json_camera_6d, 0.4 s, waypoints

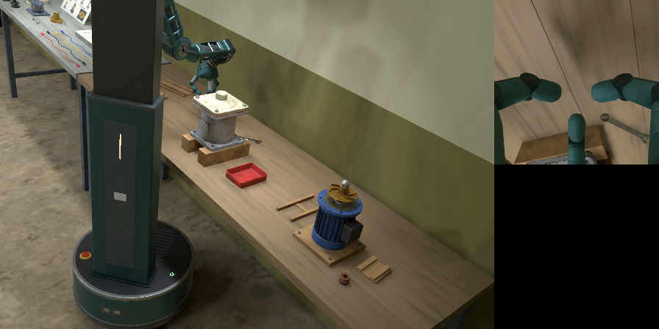R -187 -305 2172, -13 85 50, 97 21 -10, 34, tips 0 -26 137, 22 12 137, -22 13 136. Base. Camera 986, 13 -85 -51
{"arm": {"position": [-0.187, -0.305, 2.172], "rotation": [0.195, -0.477, 0.857, 0.972, 0.212, -0.103], "gripper": 0.034, "thumb": [0.000, -0.026, 0.137], "index": [0.022, 0.012, 0.137], "middle": [-0.022, 0.013, 0.136]}, "base": [0.000, 0.000, 0.000]}

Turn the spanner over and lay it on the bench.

{"arm": {"position": [-0.187, -0.305, 2.172], "rotation": [0.195, -0.477, 0.857, 0.972, 0.212, -0.103], "gripper": 0.034, "thumb": [0.000, -0.025, 0.137], "index": [0.021, 0.013, 0.137], "middle": [-0.022, 0.013, 0.137]}, "base": [0.035, -0.004, -0.251]}
